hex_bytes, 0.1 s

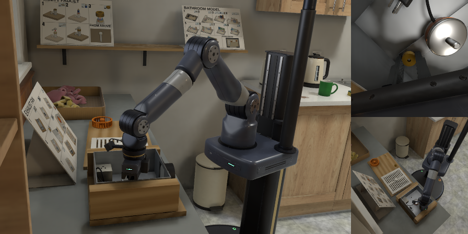R -98 545 915, 0 100 0, 10 0 99, 24. Base. Camera 593, 2 31 95, 100 -6 0

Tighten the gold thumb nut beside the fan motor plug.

7FF7F98027FF801AE3FED800800800
